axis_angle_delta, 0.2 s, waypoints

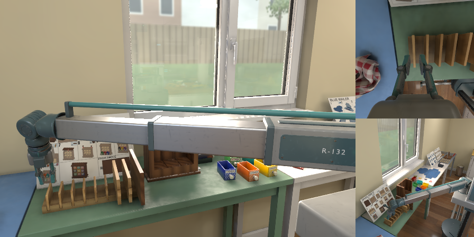R 656 834 914, 31 0 -95, 1 -100 0, 22. Base. Camera -250 652 1318, 92 -31 -23, -32 -95 0

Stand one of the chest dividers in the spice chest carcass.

position: -0.1 0.4 -0.7; rotation: 0.84 0.08 0.54 0.2
